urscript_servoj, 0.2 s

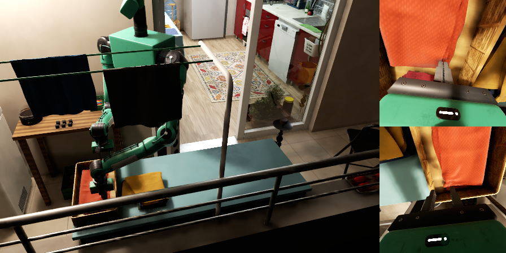R joints 15 -8 -35 91 2 -108 -10, 482 30 914, 0 0 -100, 72 -69 0, 37. L joints 46 20 -66 62 51 -76 -97, 645 173 830, 0 1 -100, -72 70 1, 1. Torso joints 843. Base. Camera 1267 1081 2013, -69 -43 -58, -53 85 1
servoj([0.2648, -0.1423, -0.6072, 1.5932, 0.0353, -1.8863, -0.1773]) # right
rq_move(169) # right
servoj([0.8004, 0.3566, -1.1460, 1.0770, 0.8837, -1.3314, -1.6888]) # left
rq_move(252) # left
set_torso([0.843])
set_base([0.000, 0.000, 0.0000])

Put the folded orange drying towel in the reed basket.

servoj([0.2659, -0.1365, -0.5990, 1.5795, 0.0379, -1.8719, -0.1777]) # right
rq_move(217) # right
servoj([0.7942, 0.3642, -1.1422, 1.0894, 0.8806, -1.3165, -1.6867]) # left
rq_move(205) # left
set_base([0.000, 0.000, -0.0003])
